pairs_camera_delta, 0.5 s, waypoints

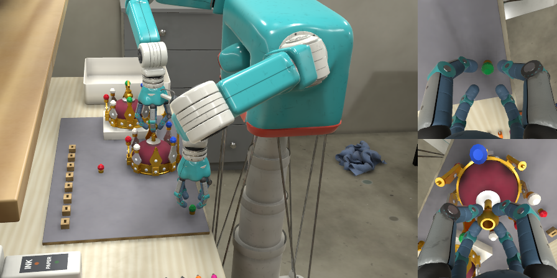R -160 -38 1574, -3 89 45, -100 -1 -5, 24, tips 0 -17 122, 18 0 123, 0 20 122, -19 0 123. L -42 155 1389, -5 89 45, 76 -26 60, 39, tips 0 26 123, 26 0 123, 0 -26 123, -26 0 123. Base. Camera 819, 5 -89 -45

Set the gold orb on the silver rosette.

R: position x=+1 y=+7 z=+2 grip=-15 thumb thumb_x=+0 thumb_y=+10 thumb_z=-5 index index_x=-16 index_y=+0 index_z=-7 middle middle_x=+0 middle_y=-15 middle_z=-7 ring ring_x=+17 ring_y=+0 ring_z=-8 | L: position x=+0 y=+0 z=+0 grip=+1 thumb thumb_x=+0 thumb_y=+0 thumb_z=+0 index index_x=+1 index_y=+0 index_z=+0 middle middle_x=+0 middle_y=+0 middle_z=+0 ring ring_x=+0 ring_y=+0 ring_z=+0 | base forward=+0 left=+0 turn_left=+0.0
